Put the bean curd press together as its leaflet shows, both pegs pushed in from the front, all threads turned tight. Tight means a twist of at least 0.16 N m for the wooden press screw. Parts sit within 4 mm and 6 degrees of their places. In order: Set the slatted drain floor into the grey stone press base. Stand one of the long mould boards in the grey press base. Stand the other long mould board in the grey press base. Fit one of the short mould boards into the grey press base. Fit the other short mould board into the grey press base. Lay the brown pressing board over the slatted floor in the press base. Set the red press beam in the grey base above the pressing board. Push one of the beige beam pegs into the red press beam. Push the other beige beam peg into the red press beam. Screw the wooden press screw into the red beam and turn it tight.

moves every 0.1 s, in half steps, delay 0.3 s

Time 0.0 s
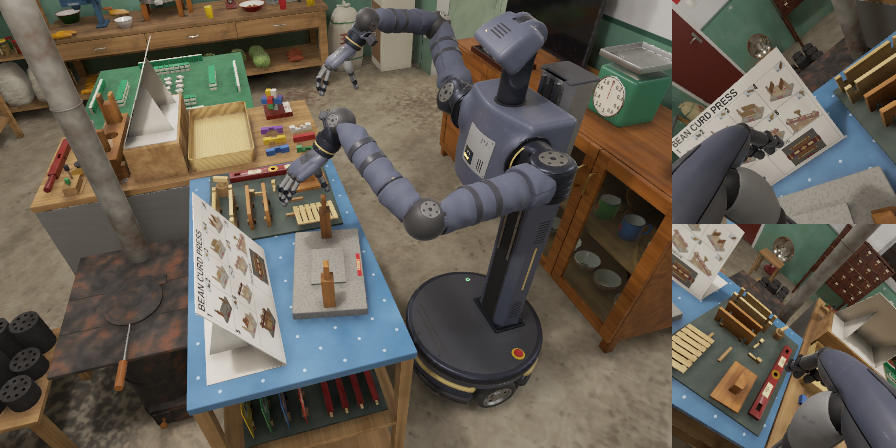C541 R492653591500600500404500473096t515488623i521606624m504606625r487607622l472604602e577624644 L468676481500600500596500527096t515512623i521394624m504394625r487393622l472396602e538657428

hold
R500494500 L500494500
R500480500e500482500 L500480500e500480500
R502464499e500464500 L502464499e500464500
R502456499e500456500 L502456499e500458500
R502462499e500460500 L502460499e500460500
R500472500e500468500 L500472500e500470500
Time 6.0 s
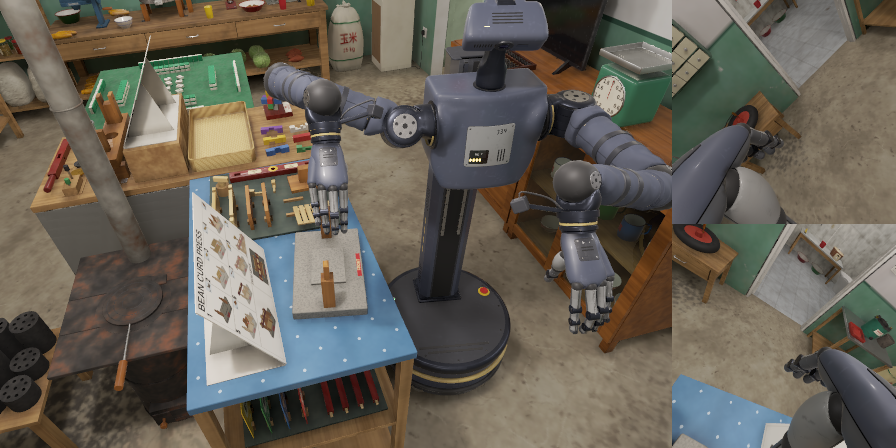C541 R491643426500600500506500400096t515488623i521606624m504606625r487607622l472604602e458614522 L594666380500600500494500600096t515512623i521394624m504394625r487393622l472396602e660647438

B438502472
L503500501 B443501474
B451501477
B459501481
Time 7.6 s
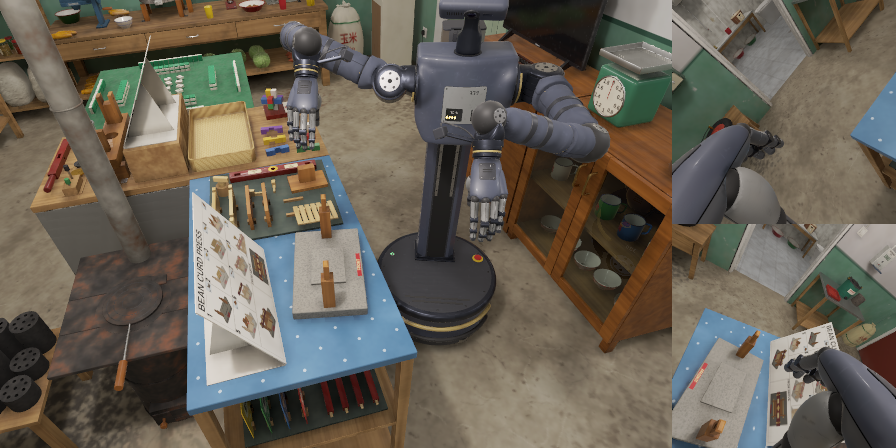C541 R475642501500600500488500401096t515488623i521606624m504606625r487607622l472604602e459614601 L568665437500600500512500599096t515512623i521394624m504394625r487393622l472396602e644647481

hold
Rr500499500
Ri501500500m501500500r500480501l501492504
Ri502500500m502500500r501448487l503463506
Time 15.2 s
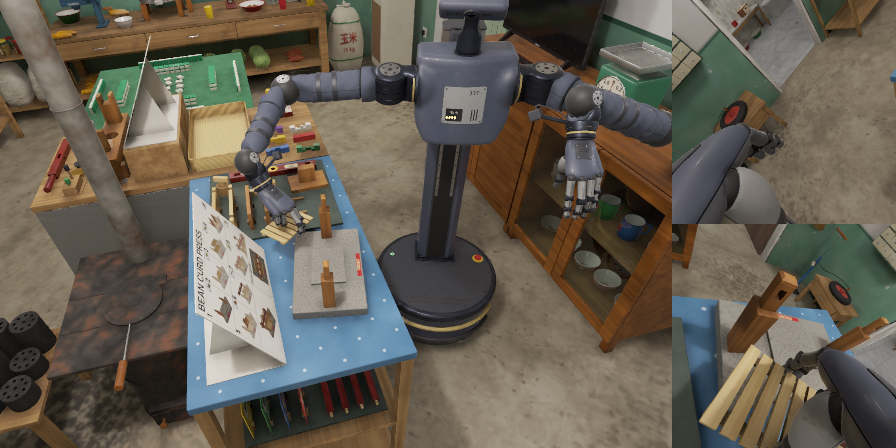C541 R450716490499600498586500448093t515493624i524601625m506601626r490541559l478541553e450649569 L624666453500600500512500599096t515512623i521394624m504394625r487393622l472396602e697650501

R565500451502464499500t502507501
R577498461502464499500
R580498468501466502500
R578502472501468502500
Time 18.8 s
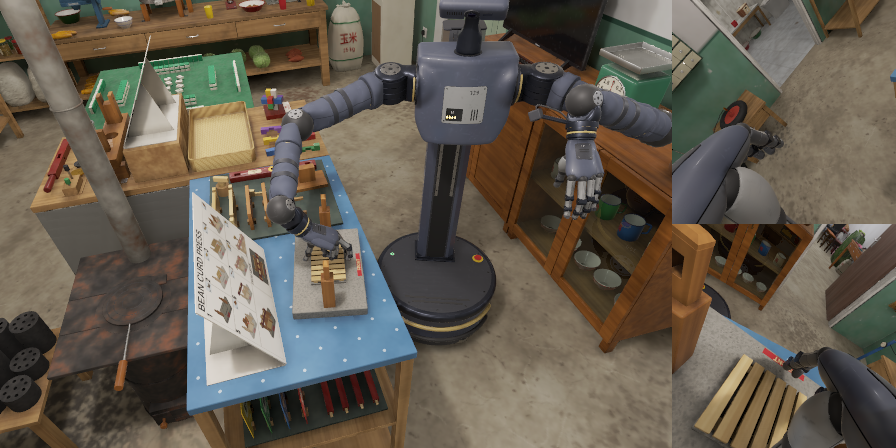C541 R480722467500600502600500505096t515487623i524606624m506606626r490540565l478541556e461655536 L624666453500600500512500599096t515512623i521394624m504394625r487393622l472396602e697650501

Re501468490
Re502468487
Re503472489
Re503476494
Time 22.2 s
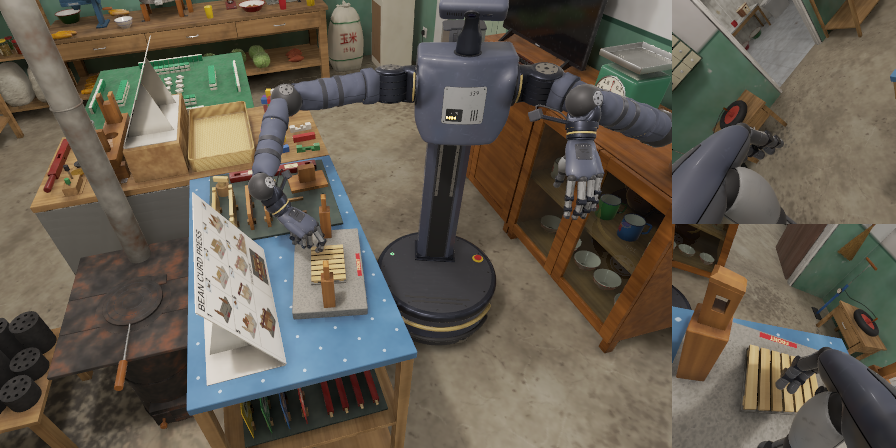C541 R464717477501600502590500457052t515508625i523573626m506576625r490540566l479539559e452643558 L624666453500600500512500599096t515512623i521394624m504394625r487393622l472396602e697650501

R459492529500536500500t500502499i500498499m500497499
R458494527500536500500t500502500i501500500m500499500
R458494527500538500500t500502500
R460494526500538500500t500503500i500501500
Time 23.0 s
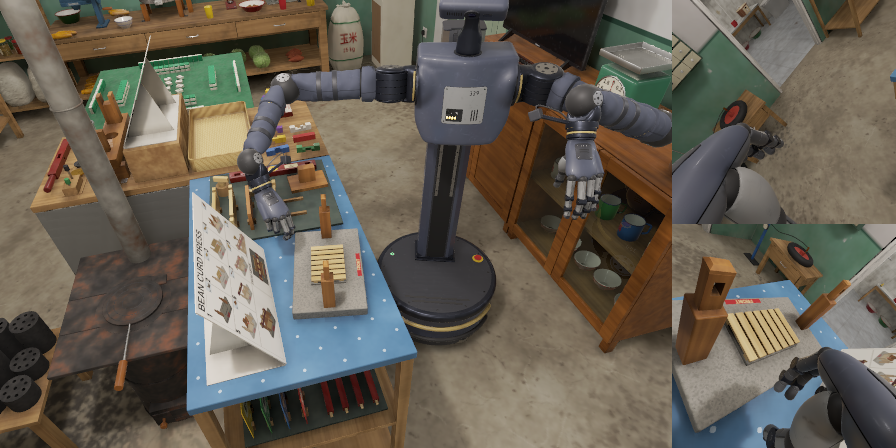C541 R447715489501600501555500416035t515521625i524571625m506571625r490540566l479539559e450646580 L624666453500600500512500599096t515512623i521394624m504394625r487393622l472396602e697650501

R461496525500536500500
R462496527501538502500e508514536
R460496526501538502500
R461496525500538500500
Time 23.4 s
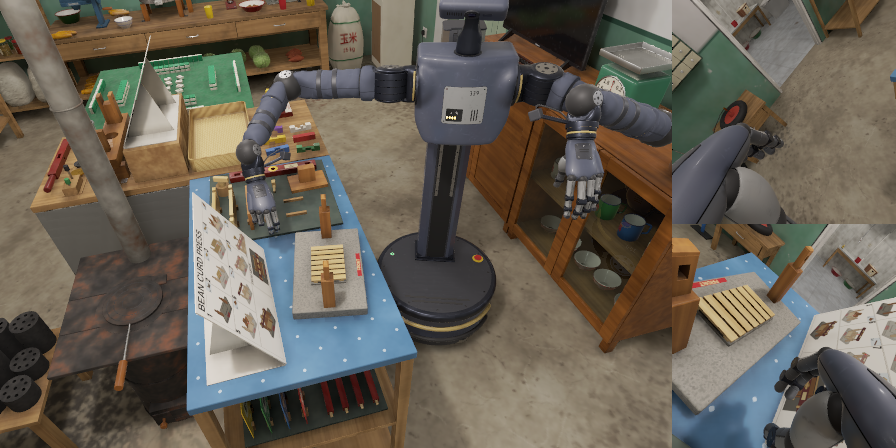C541 R437714495501600499525499403034t515522624i524571625m506571625r490540566l479539559e451648593 L624666453500600500512500599096t515512623i521394624m504394625r487393622l472396602e697650501

R460498526500538500500
R460496526498538501500
R460496526501538502500
R460496526501536502500
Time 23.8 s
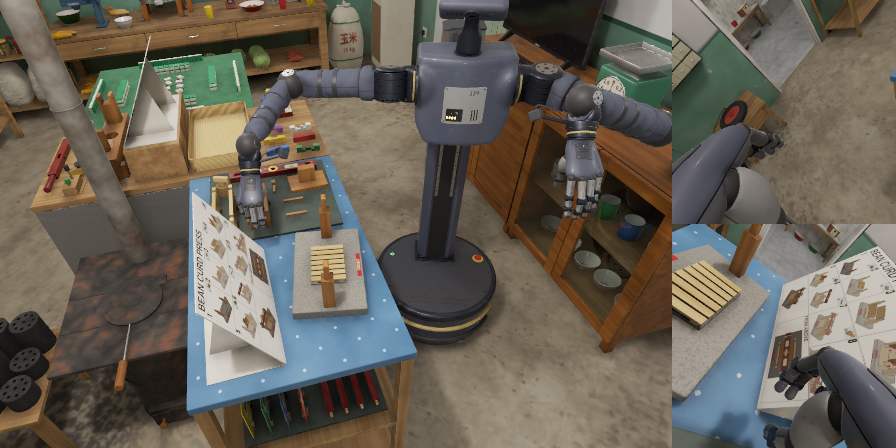C541 R428713501501600499496499400034t515522624i524571625m506571625r490540566l479539559e453650600 L624666453500600500512500599096t515512623i521394624m504394625r487393622l472396602e697650501

R460496526500536500500
R460496526500538500500
R458496527501538502500e506504515
R458494527501538502500e505504513
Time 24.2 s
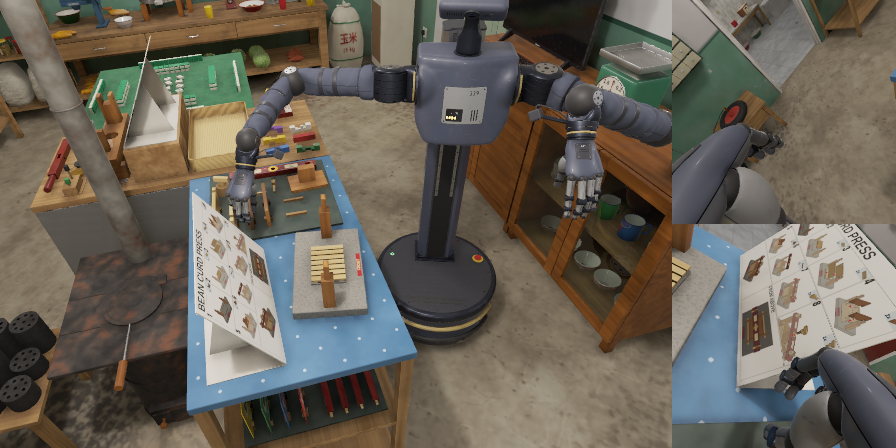C541 R419712507500600499468499405034t515522624i524571625m506571625r490540566l479539559e454650604 L624666453500600500512500599096t515512623i521394624m504394625r487393622l472396602e697650501

R458494527500538500500e503506505
R458496527500538500500e501504502
R455496526499538503500 L500500500
R456496528501538502500
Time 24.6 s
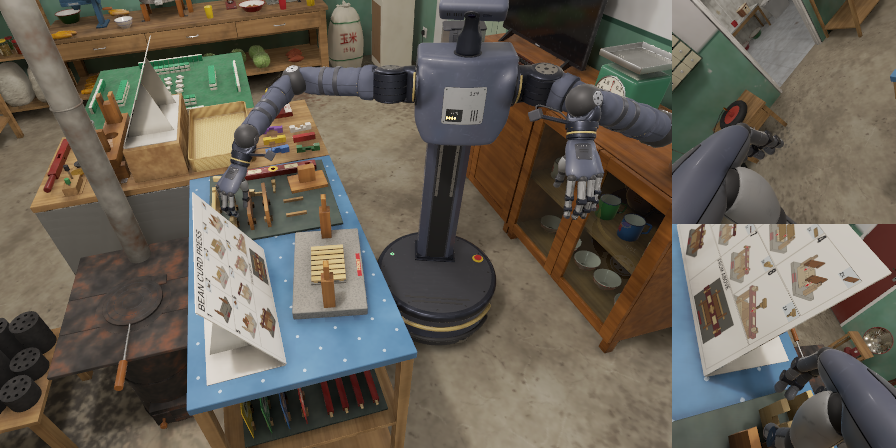C541 R409711513500600499442499419034t515522624i524571625m506571625r490540566l479539559e455651606 L624666453500600500512500599096t515512623i521394624m504394625r487393622l472396602e697650501

R457492526500538500500
R457494526501538502500
R456496528501538502500
R456496528501536502500
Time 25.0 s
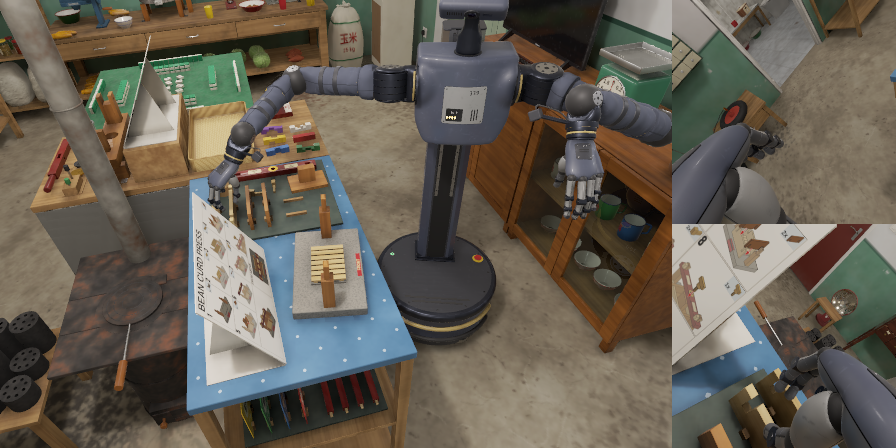C541 R400710519499600499421499439034t515522624i524571625m506571625r490540566l479539559e455651606 L624666453500600500512500599096t515512623i521394624m504394625r487393622l472396602e697650501

R460500526501534502500
R462508523500532500500
R473518517500524500500
R484524509500514500500
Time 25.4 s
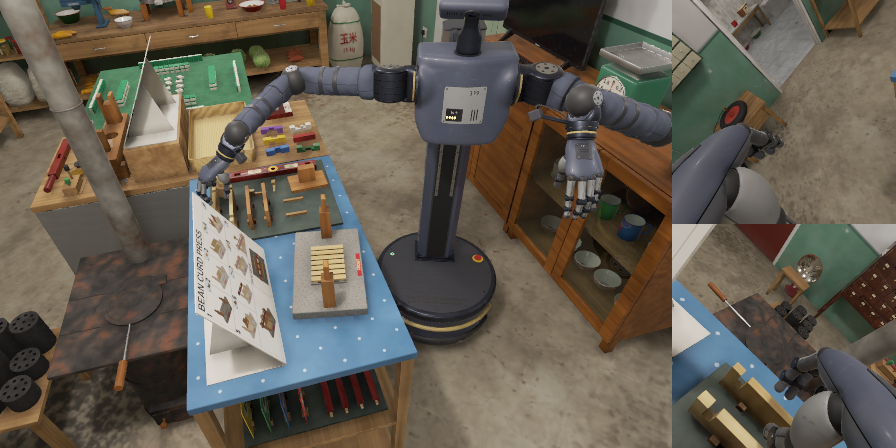C541 R391709525498600499408498461034t515522624i524571625m506571625r490540566l479539559e454650604 L624666453500600500512500599096t515512623i521394624m504394625r487393622l472396602e697650501

R493516504
hold
hold
hold
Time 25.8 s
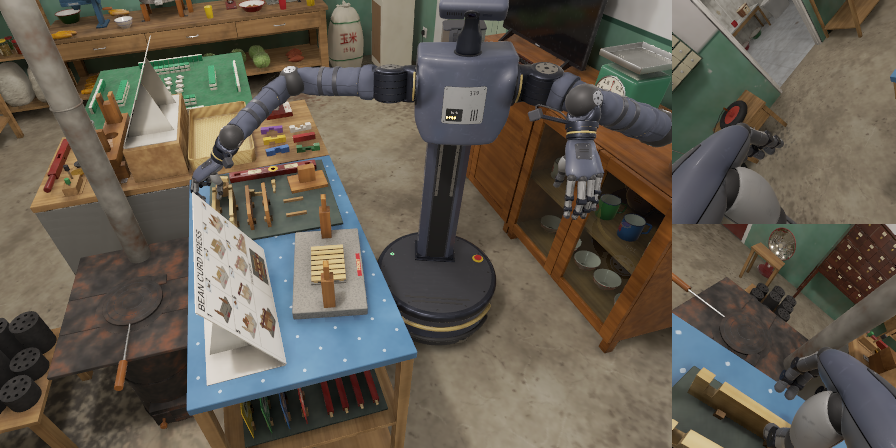C541 R385713528499600499402498479034t515522624i524571625m506571625r490540566l479539559e453649601 L624666453500600500512500599096t515512623i521394624m504394625r487393622l472396602e697650501

R503510501501500502500t500505500i500496500m500495500
R504520503
R504526503m500495500
R503526501t500504500i500496500m500495500
R502524499502500499500t500504500i500496500m500495500
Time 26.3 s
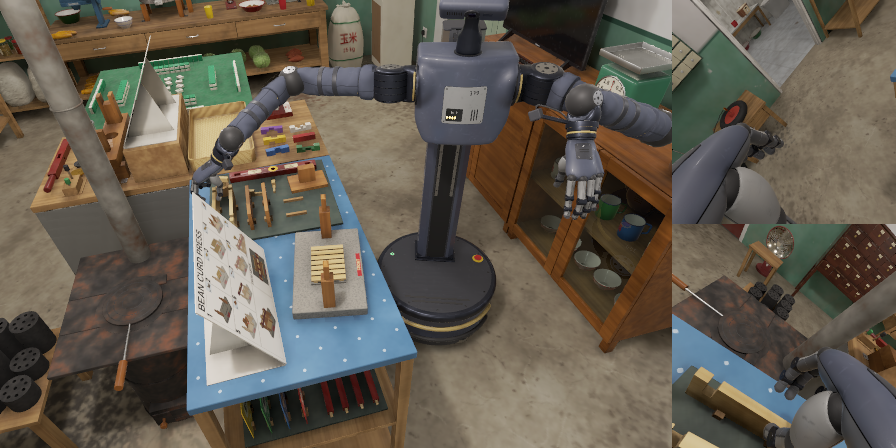C541 R385715529498600500402498479030t515524624i524570625m506569625r490540566l479539559e453649601 L624666453500600500512500599096t515512623i521394624m504394625r487393622l472396602e697650501

R500520500t500504500m500495500
R500512500t500504500i500496500m500495500
Rt499504500i500496500m500495500
Rt499504500i500496500m500495500
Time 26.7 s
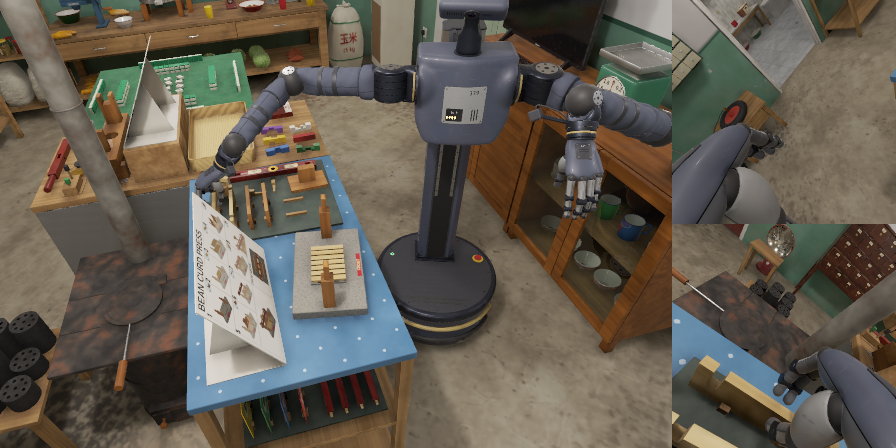C541 R385720529498600501402498479019t515529624i524565625m506563625r490540566l479539559e452649599 L624666453500600500512500599096t515512623i521394624m504394625r487393622l472396602e697650501

Rt500504500i500496500m500494500
Rt500500499i500496501m500499500
Rt500500499i500496500m500500499
Ri500495500
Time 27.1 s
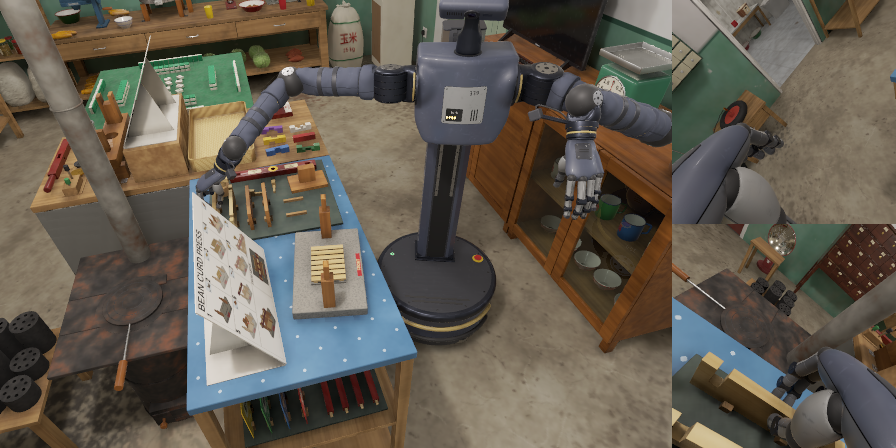C541 R385721529498600501402498479012t515533625i524561625m506558626r490540566l479539559e452648599 L624666453500600500512500599096t515512623i521394624m504394625r487393622l472396602e697650501

Ri500495500
Rt500505499i500498499m500496499
R501496502t501510498i499496498m500495498r500500498l500501498
R501482502t501514496i498495497m500494497r500500497l501500497
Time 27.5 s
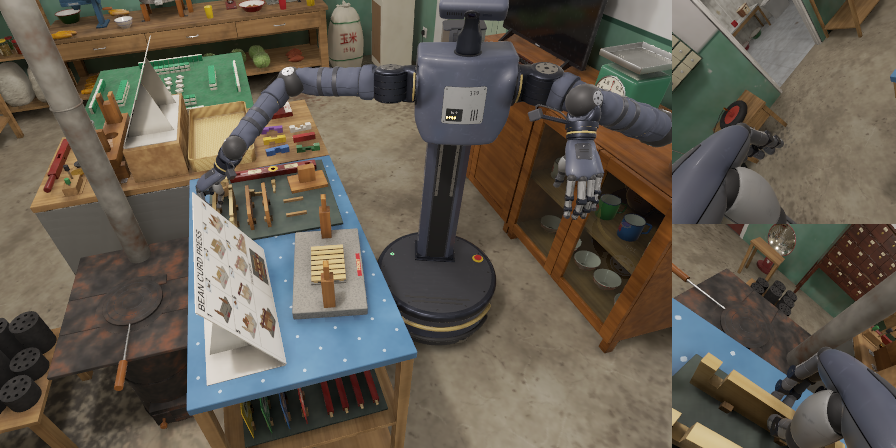C541 R385721529498600501402498479010t515532624i524557626m506558626r490540566l479539559e452648599 L624666453500600500512500599096t515512623i521394624m504394625r487393622l472396602e697650501

R500464500t501512497m500495498e504508512
R504448498i499494498m500494498r500500497l501500498
R513436495r500500497l500500498
R530428488500504500500l500500498
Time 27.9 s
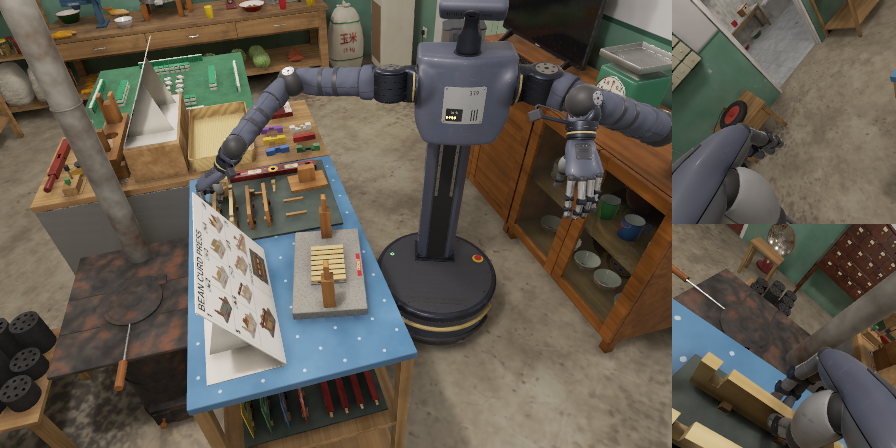C541 R385719529498600501402498479008t515533624i524556626m506556625r490540564l479539558e453649599 L624666453500600500512500599096t515512623i521394624m504394625r487393622l472396602e697650501

R546426480500506500500m499494497r499500497l500500498
R558426473500506500500
R566430471500506500500r500501497l500501498
R575442462500506500500
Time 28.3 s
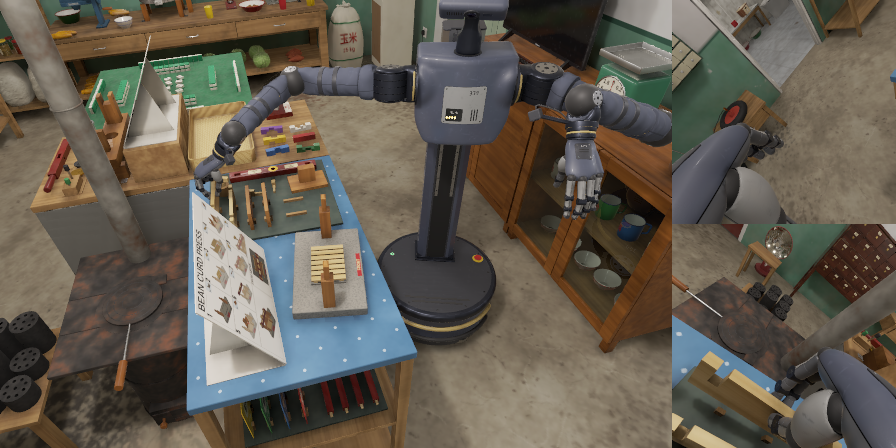C541 R388706528498600500402498480008t515533624i524556626m507556626r491540561l479539555e454650603 L624666453500600500512500599096t515512623i521394624m504394625r487393622l472396602e697650501

R581456452502506499500e492498473
R584474445502504499500t501512496r499501499l500501499e489498458
R586488440
R587500437499502498500
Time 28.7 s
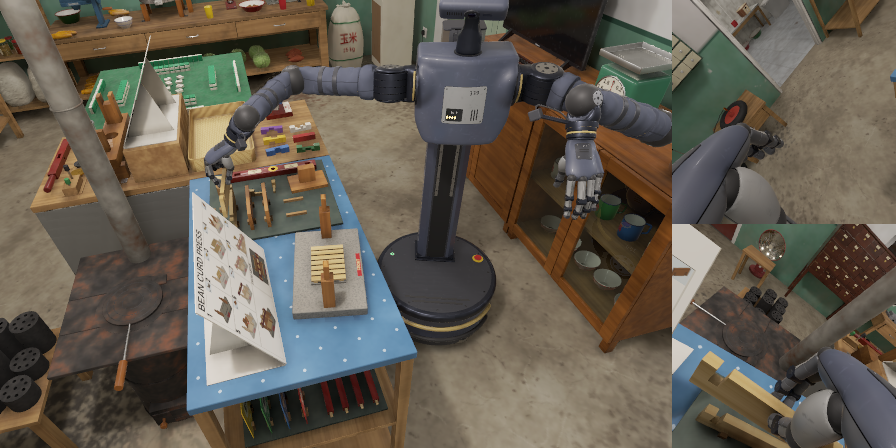C541 R403691521497600500401497485008t515533624i524556626m506556625r490541558l479540553e453649602 L624666453500600500512500599096t515512623i521394624m504394625r487393622l472396602e697650501

R585508438499504498500r500501499l500501499
R582514437
R581516436
R578520435502502499500
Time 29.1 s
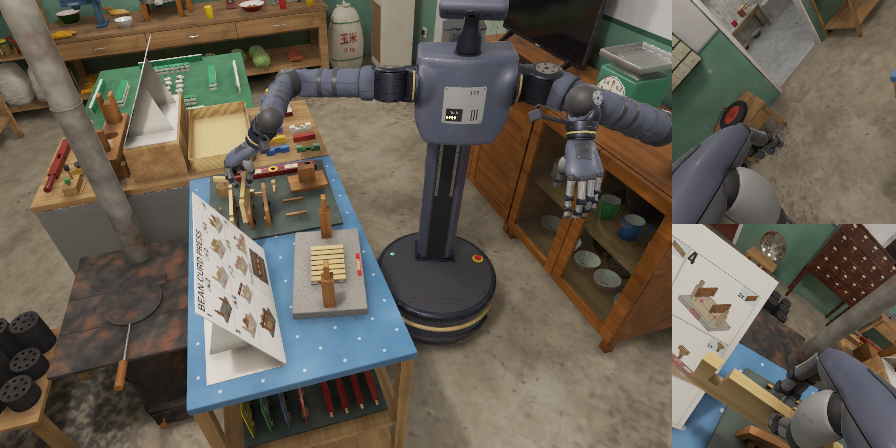C541 R424688507498600500401498488007t515533624i524556626m506556625r490541557l478541552e450646589 L624666453500600500512500599096t515512623i521394624m504394625r487393622l472396602e697650501

R576522434
R574524431499502498500
R571528430499504498500
R566530428500504500500e522492402
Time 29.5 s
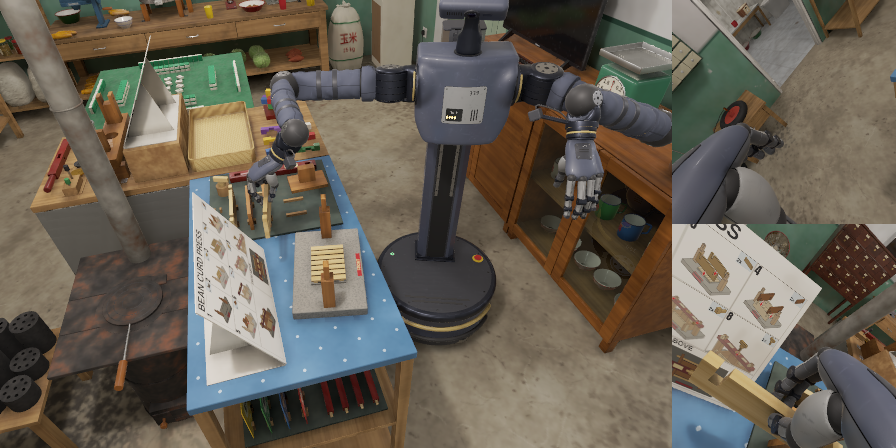C541 R441692492498600501401498489007t515533624i524556626m506556625r490542556l478542551e450643572 L624666453500600500512500599096t515512623i521394624m504394625r487393622l472396602e697650501

R563534427500504500500e527494403
R557536433500504500500e530500413
R547542445500504500500
R528538464
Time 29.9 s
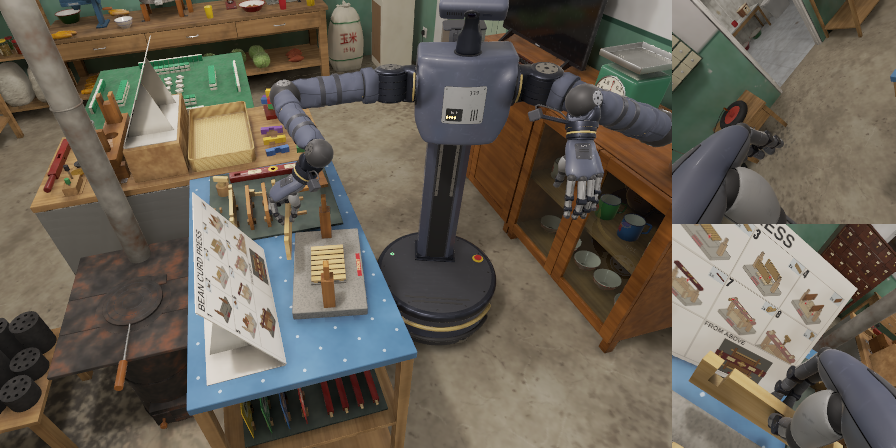C541 R456699476498600501400498492007t515533624i524556626m506556625r490542556l478542551e454642551 L624666453500600500512500599096t515512623i521394624m504394625r487393622l472396602e697650501

R512530484
R504516498
R501504502
hold
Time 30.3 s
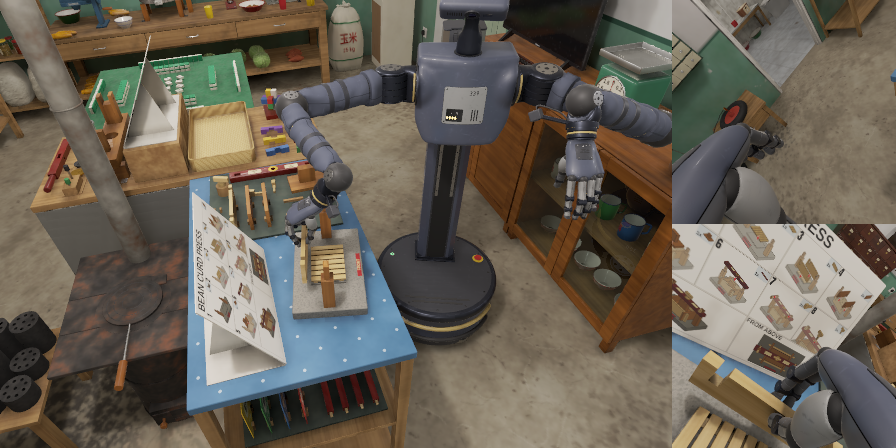C541 R465707466498600501400498495007t515533624i524556626m506556625r490542556l478542551e459644540 L624666453500600500512500599096t515512623i521394624m504394625r487393622l472396602e697650501

hold
R500508500504500498500
R500516500507498496500
R500522500
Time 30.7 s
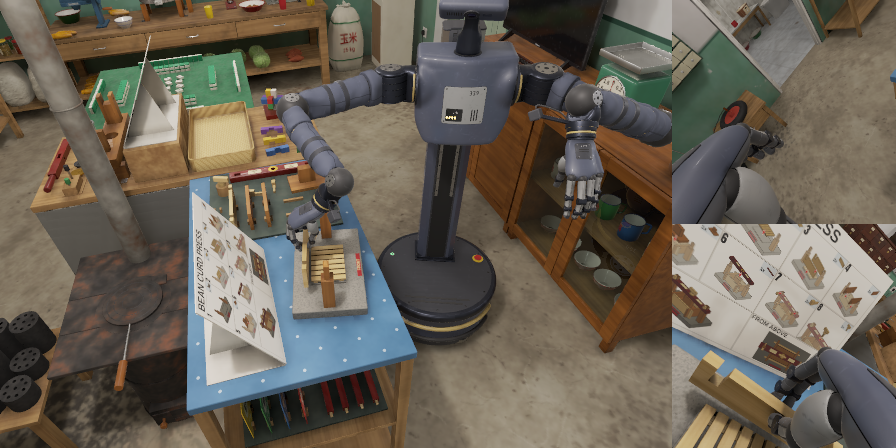C541 R465709466498600500400498494007t515533624i524556626m506556625r490542556l478542551e459645539 L624666453500600500512500599096t515512623i521394624m504394625r487393622l472396602e697650501

R500524500
R503520501
R505512502
R504508500
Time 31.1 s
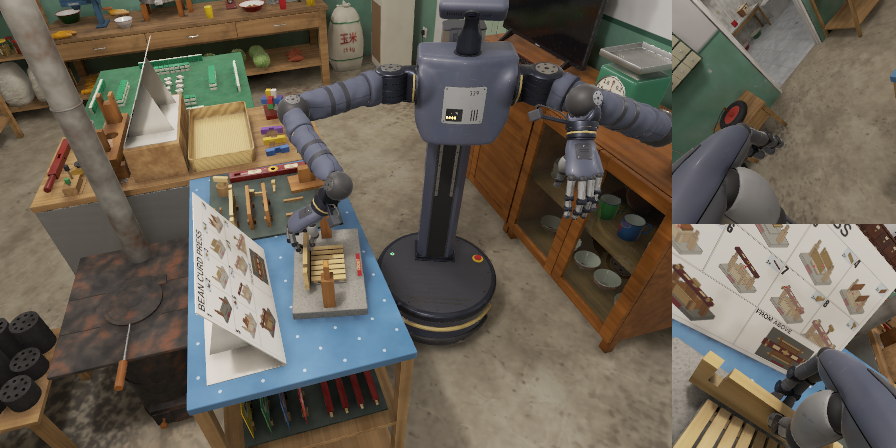C541 R465712466500600504400500493007t515533624i524556626m506556625r490542556l478542551e459646538 L624666453500600500512500599096t515512623i521394624m504394625r487393622l472396602e697650501

R502508499
hold
hold
R500504500t501509498i499496499m500495498r500501500
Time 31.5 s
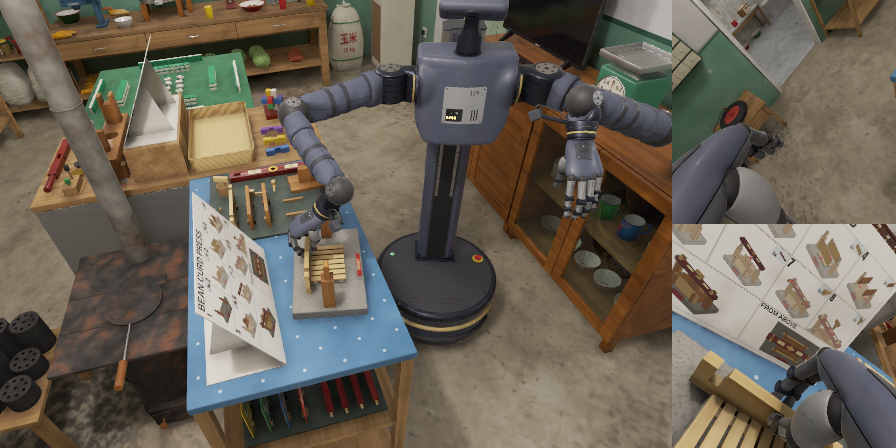C541 R466716466500600504400500493007t515533624i524556626m506556625r490542556l478542551e460647538 L624666453500600500512500599096t515512623i521394624m504394625r487393622l472396602e697650501

Rt500503499i500499499m500498499
Rt500499500i500501500m500501500r500499500
Rt500498500i500502500m500502500r500499500
R500500500t500497500i500503500m500504500
R500494500t500496500i500504500m500504500
R500482500t500489500i500514500m500513500r500500503l500498504
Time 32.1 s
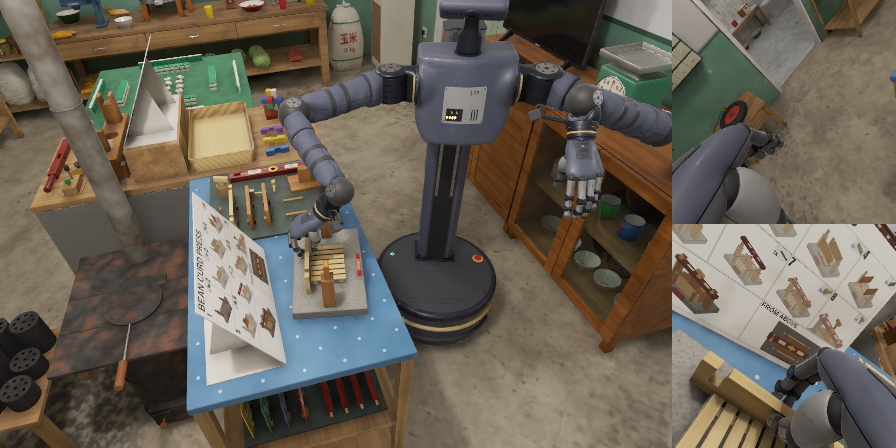C541 R466716466499600503400500493010t515532624i524557626m506557625r490542556l478542551e460648537 L624666453500600500512500599096t515512623i521394624m504394625r487393622l472396602e697650501

R501470502t500492500m500512500r500499504l500499503
R501456502t500495500r500499508l501498506
R498448501i500503500l500500503e498476505
R498454501l500500503
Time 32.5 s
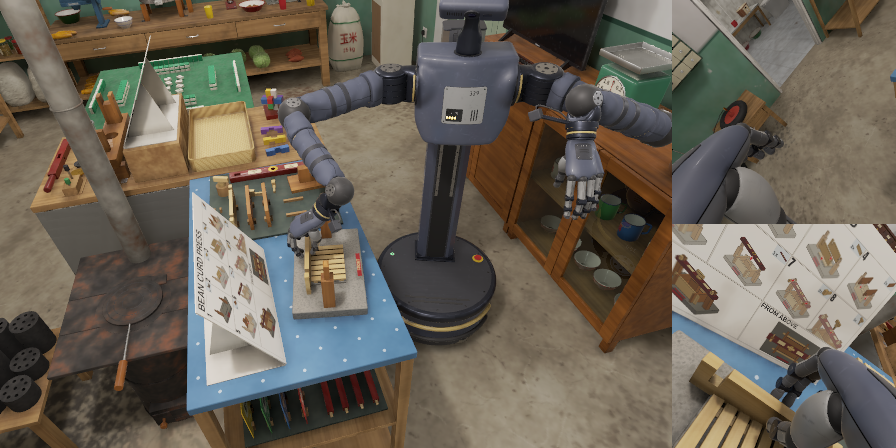C541 R466714466500600504400500494026t515525624i524566626m506565625r490542558l478541553e459647538 L624666453500600500512500599096t515512623i521394624m504394625r487393622l472396602e697650501

R500466500r500500502l500500502
R500482500
Rr500500501
Rl501500501
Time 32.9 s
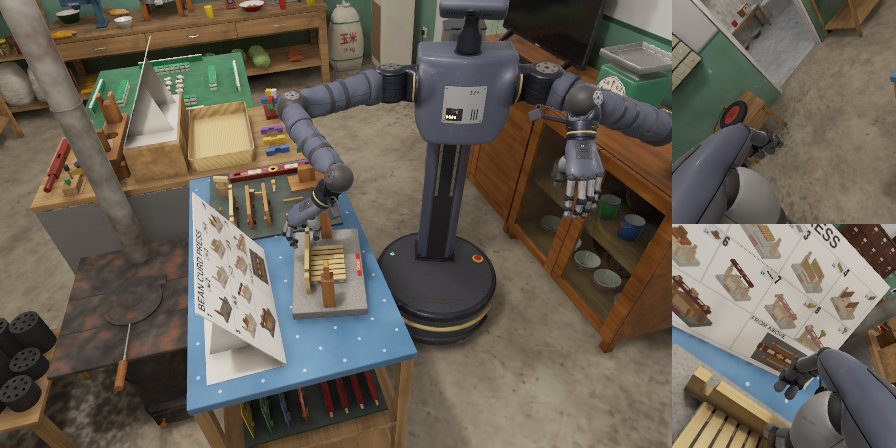C541 R466705466500600503400500493034t515522624i524572626m506571625r490541564l478540557e459643539 L624666453500600500512500599096t515512623i521394624m504394625r487393622l472396602e698650501

hold
R502500499l500499501
R504500495l500499501 B500500499
R504500495 L497500499 B500500496
R504500495500498500500 L492500498500502500500 B500500492
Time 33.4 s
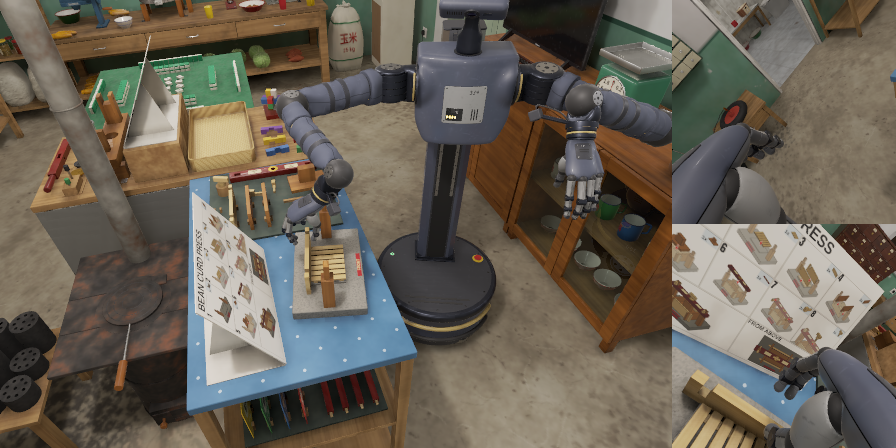C541 R466703466500600504400500493034t515522624i524572626m506571625r490541566l479540559e459642539 L624666453500600500512500599096t515512623i521394624m504394625r487393622l472396602e698650501

R506500494 L487500498 B500500489
R510500490500498500500 L486500499500502500500 B500500487
R515500485500496500500 L487500498500502500500 B500500485
R521500480500494500500 L490500499500502500500 B500500483
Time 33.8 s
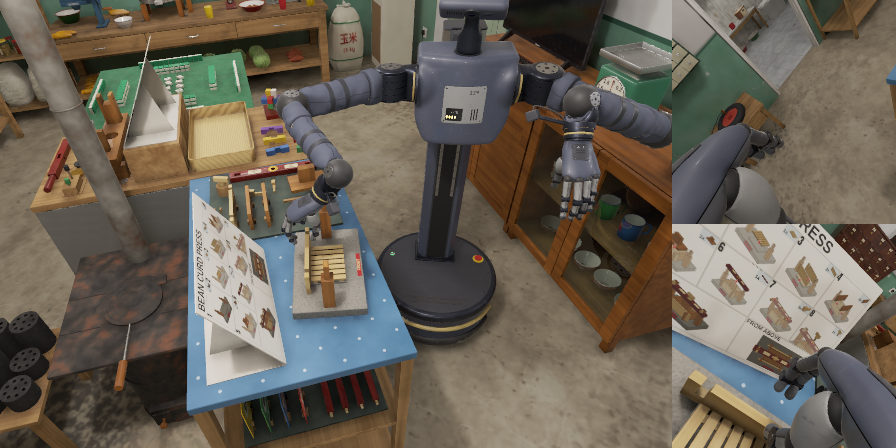C541 R465703467500600504400500495034t515522624i524572626m506571625r490541566l479539560e459642540 L620666452500600500515500599096t515512623i521394624m504394625r487393622l472396602e695650498

R525500475500494500500 L493500499500502500500 B500500481
R528500471500494500500 L493498499500502500500 B500500480
R528500471500494500500 L493498499500502500500 B500500479
R530500468500492500500 L493500499 B500500478
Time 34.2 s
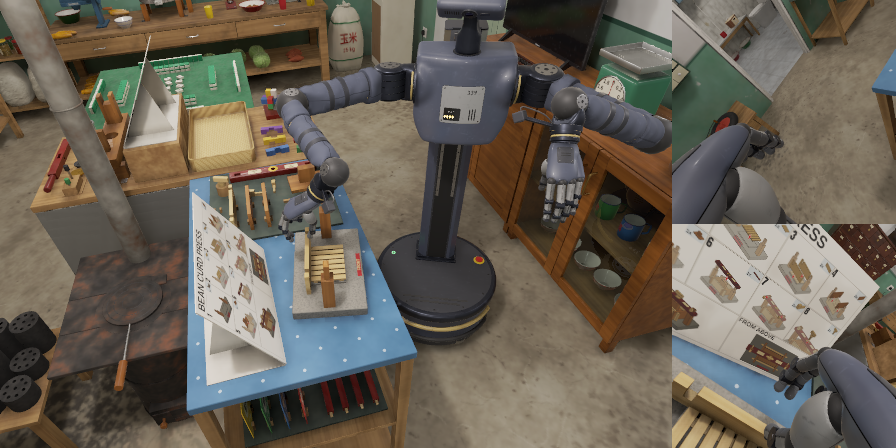C541 R463703469500600504400500496034t515522624i524572626m506571625r490541566l479539560e458642542 L612666451500600500520500598096t515512623i521394624m504394625r487393622l472396602e690650493

R534500466500492500500 B500500477
R536498465500492500500e523494463 L497500499 B500500477
R535498463500492500500e522490465 B500500478
R536498462500492500500 B500500479
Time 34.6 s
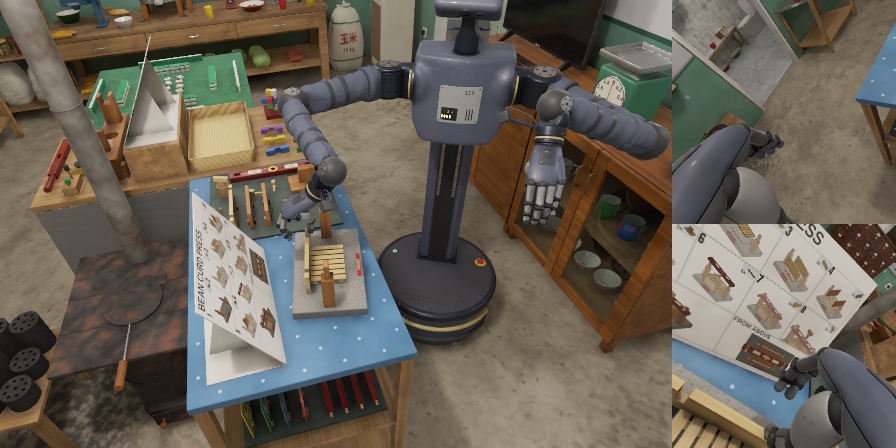C541 R461703470500600504400500497034t515522624i524572626m506571625r490541566l479539560e459643544 L601666449500600500528500596096t515512623i521394624m504394625r487393622l472396602e682650486

R536500462500492500500 L503500501 B500500480
R536500465500490500500 L505502502 B500500482
R532500467500492500500 L507500501 B500500484
R529500469498494501500 L507498501 B500500485
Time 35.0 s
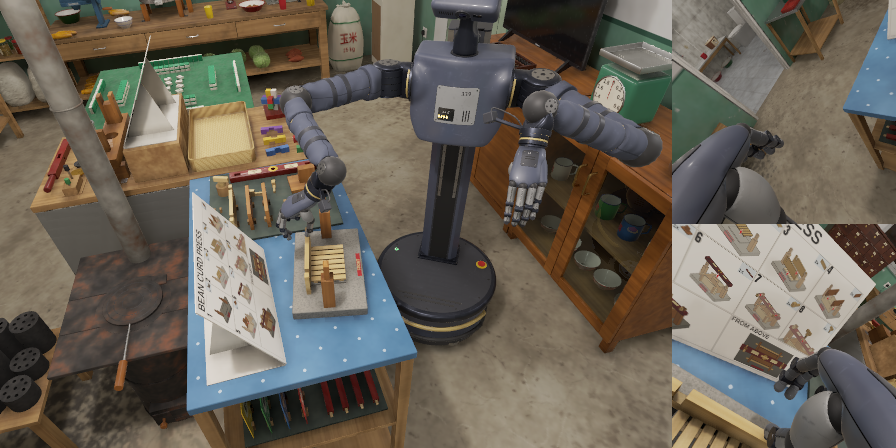C541 R461703471500600504400500498034t515522624i524572626m506571625r490541566l479539560e461642545 L591666449500600500534500594096t515512623i521394624m504394625r487393622l472396602e674650480

R526500472498494501500 L509500500500498500500 B500500488
R523500476500494500500 L509500500 B500500491
R521500480500494500500 L512500501500498500500 B500500494
R516498484 L513500500500496500500 B500500496
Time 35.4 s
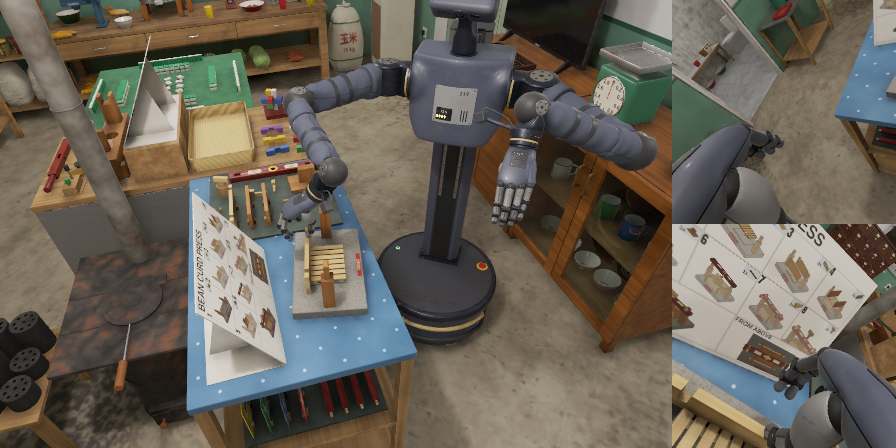C541 R462703469499600504400499497034t515522624i524572626m506571625r490541566l479539560e464643545 L586666449500600500539500592096t515512623i521394624m504394625r487393622l472396602e669650476

R512498489500498500500 L513498500
R510500493500498500500 L512498501
R508500493 L507500501500498500500
R504500495500498500500 L504500500
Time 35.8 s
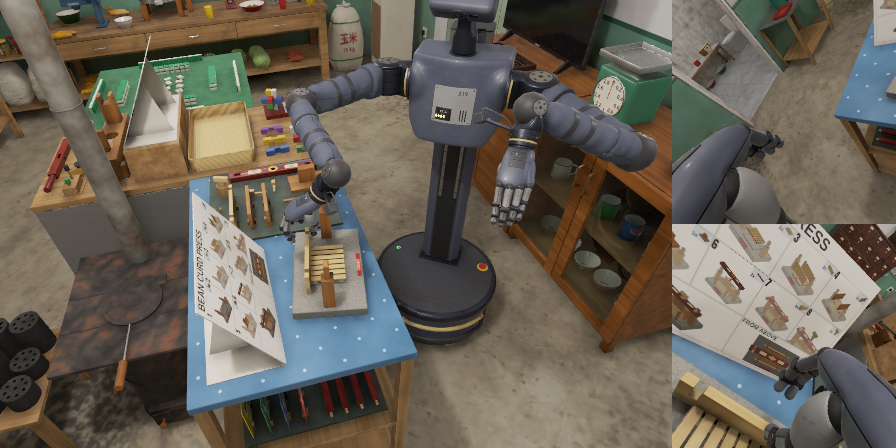C541 R464703467499600504400499495034t515522624i524572626m506571625r490541566l479539560e466643543 L587666449500600500538500593096t515512623i521394624m504394625r487393622l472396602e670650476

hold
R500500500
hold
hold
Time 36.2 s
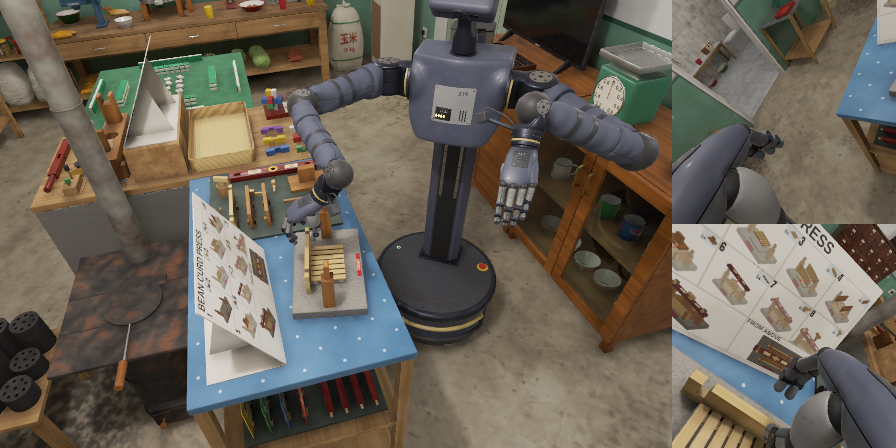C541 R466703466499600504400499494034t515522624i524572626m506571625r490541566l479539560e466643542 L588666449500600500537500593096t515512623i521394624m504394625r487393622l472396602e671651476

R488496511
R473494526500498500500
R456498544499496498500
R439502560498496496500
R430506568498496496500
R427508571499496498500e462494584
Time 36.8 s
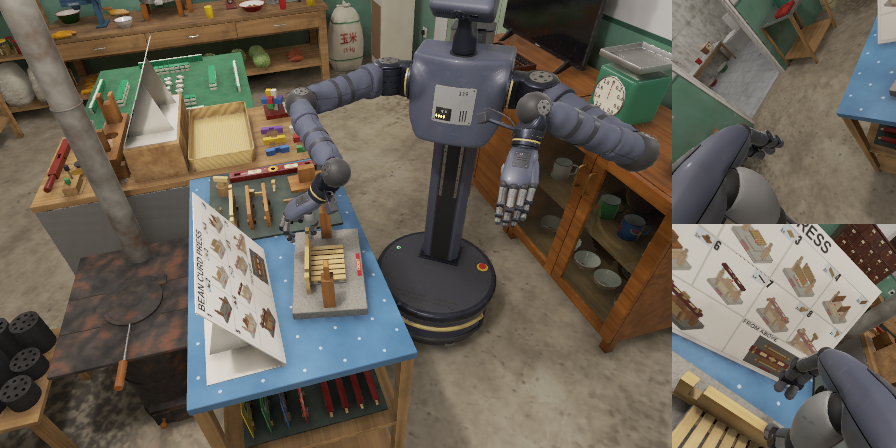C541 R463702469499600504400499493034t515522624i524572626m506571625r490541566l479539560e464643545 L588666449500600500537500593096t515512623i521394624m504394625r487393622l472396602e671651476

R427508571499496498500
R427506571501496497500
R425506572501496497500
R426508574498494496500
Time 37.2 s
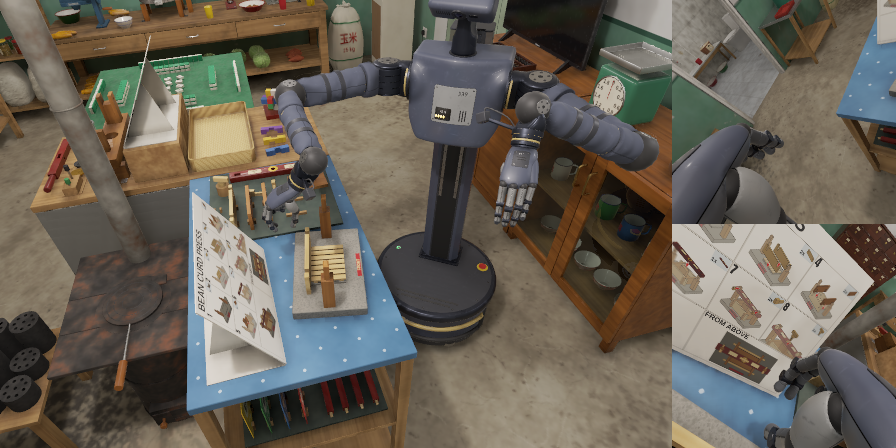C541 R448703483501600503401501490034t515522624i524572626m506571625r490541566l479539560e455643562 L588666449500600500537500593096t515512623i521394624m504394625r487393622l472396602e671651476

R426508574e488502586
R425508572499496498500e494500576
R425508572499496498500e498502576
R426508574499496498500e502506572
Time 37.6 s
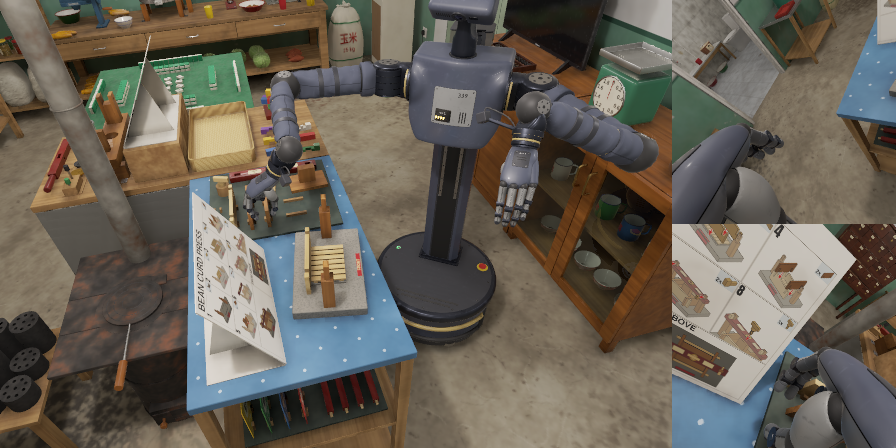C541 R432705499503600503401503486034t515522624i524572626m506571625r490541566l479539560e450644582 L588666449500600500537500593096t515512623i521394624m504394625r487393622l472396602e670651476

R425508572498496496500e504504566
R427508571498496496500
R433512566499496498500
R442518556500496500500
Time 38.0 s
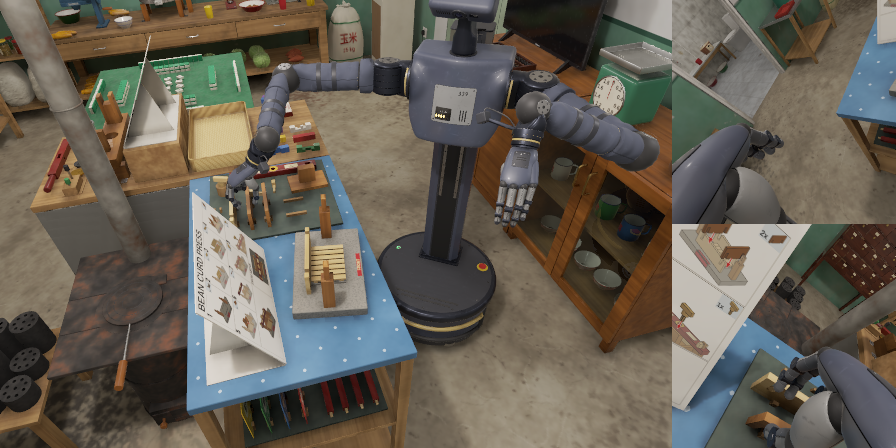C541 R416707515505600502402505483034t515522624i524572626m506571625r490541566l479539560e449645598 L588666449500600500537500593096t515512623i521394624m504394625r487393622l472396602e671651476

R463524536500498500500
R482526517
R496518505
hold
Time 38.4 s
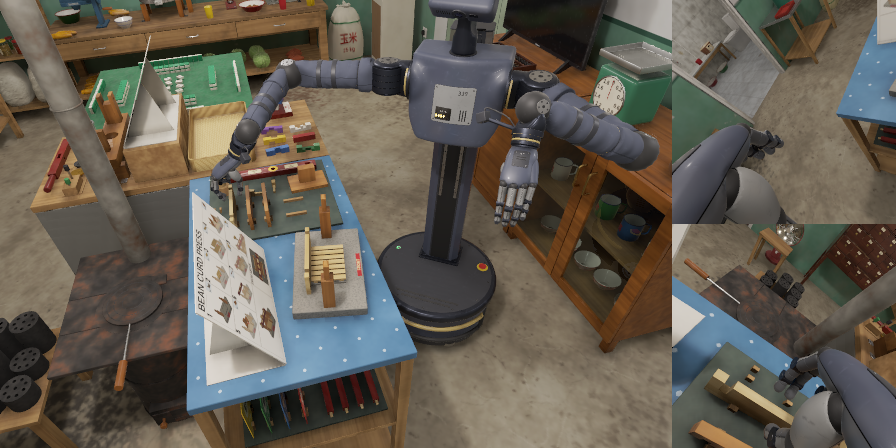C541 R400710531507600502402507479034t515522624i524572626m506571625r490541566l479539560e450646610 L588666449500600500537500593096t515512623i521394624m504394625r487393622l472396602e671651476

hold
hold
R500508500t500505500i500494500m500495500
R500518500500498500500
